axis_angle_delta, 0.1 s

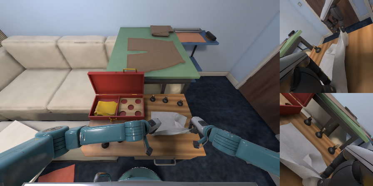R 366 -286 777, 6 0 -100, 100 1 6, 0, tips 15 39 124, 17 52 126, 6 45 63. L 355 -75 782, 4 -5 -100, -67 74 -6, 0, tips 16 -37 125, 17 -50 125, 6 -45 63. Base. Head 0 50. Camera 148 0 1351, 64 0 -77, 0 -100 0

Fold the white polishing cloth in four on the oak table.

right position: -3.3 0.0 -2.6; rotation: 0.02 1.00 -0.03 2.0; thumb: 0.2 1.9 -0.8; index: 0.4 -2.1 -1.0; middle: 0.0 -0.1 0.1
left position: -3.7 -0.1 -2.9; rotation: 0.71 0.71 0.00 2.1; gripper: 0.0; thumb: 0.2 -2.3 -0.9; index: 0.3 2.0 -0.9; middle: 0.0 0.0 0.0
